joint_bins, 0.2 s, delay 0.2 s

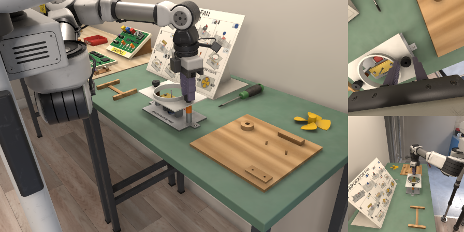R joints -73 108 79 130 69 87 -45, 592 30 92, 0 0 -100, -21 -98 0, 33. Torso joints 583. Base. Camera 96 -648 483, 48 73 -48, 82 -57 -6

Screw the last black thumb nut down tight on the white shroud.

128 127 128 128 129 129 47 34 129 128 128 128
